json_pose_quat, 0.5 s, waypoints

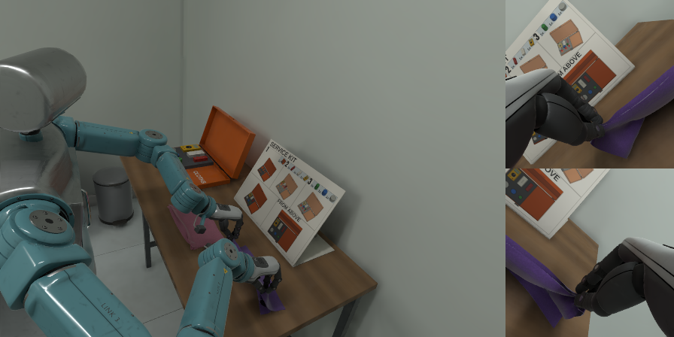R 535 -282 91, 24 -2 -97, 97 -6 24, 0, tips 15 36 125, 21 50 125, 4 49 125. L 548 -69 90, 24 -2 -97, -97 6 -24, 0, tips 15 -38 125, 20 -51 126, 4 -48 125. Base. Camera 165 -702 730, 49 74 -47, 86 -50 12
{"right": {"position": [0.535, -0.282, 0.091], "rotation": [0.088, 0.725, 0.678, 0.082], "gripper": 0.000, "thumb": [0.015, 0.036, 0.125], "index": [0.021, 0.050, 0.125], "middle": [0.004, 0.049, 0.125]}, "left": {"position": [0.548, -0.069, 0.090], "rotation": [0.084, -0.680, 0.723, -0.090], "gripper": 0.000, "thumb": [0.015, -0.038, 0.125], "index": [0.020, -0.051, 0.126], "middle": [0.004, -0.048, 0.125]}, "base": [0.000, 0.000, 0.000]}

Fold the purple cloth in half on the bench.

{"right": {"position": [0.470, -0.278, 0.042], "rotation": [0.162, 0.710, 0.667, 0.153], "thumb": [0.017, 0.051, 0.119], "index": [0.020, 0.039, 0.122], "middle": [0.005, 0.045, 0.123]}, "left": {"position": [0.483, -0.065, 0.041], "rotation": [0.152, -0.667, 0.711, -0.163], "thumb": [0.016, -0.054, 0.120], "index": [0.020, -0.038, 0.121], "middle": [0.005, -0.044, 0.123]}}
